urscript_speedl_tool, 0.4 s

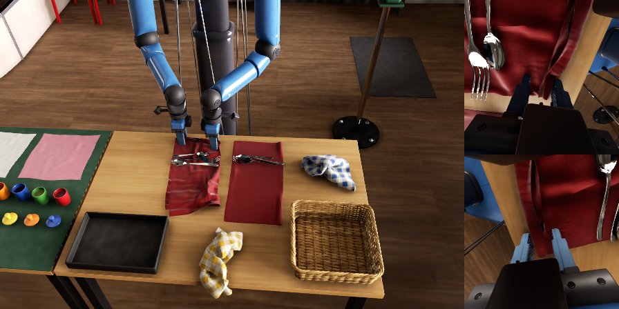R -242 1141 1208, 0 100 -1, -10 -1 -99, 33. L -109 1143 1178, 0 100 0, 10 0 99, 35. Base. Camera 1156, -2 72 70, 100 3 0

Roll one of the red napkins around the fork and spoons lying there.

speedl(in_tool([0.000, 0.013, 0.003, 0.00, 0.00, 0.00]), a=5) # right
rq_move(213) # right
speedl(in_tool([0.000, -0.014, 0.003, -0.01, 0.00, 0.00]), a=5) # left
rq_move(216) # left
set_base([0.000, 0.000, 0.000])
